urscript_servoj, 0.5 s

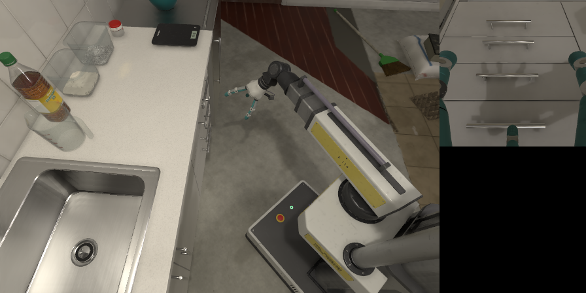R joints 14 59 54 31 -73 -124, 687 -35 2, 41 41 -82, -32 90 29, 142, tips 0 -82 147, 70 41 147, -71 41 147. Torso joints 491. Camera 159 527 866, 40 -32 -86, -64 -77 -1
servoj([0.2471, 0.059, 0.054, 0.5438, -1.2710, -2.1617])
rq_move(0)
set_thumb([0.000, -0.082, 0.147])
set_index([0.070, 0.041, 0.147])
set_middle([-0.071, 0.041, 0.147])
set_torso([0.491])

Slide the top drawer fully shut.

halt
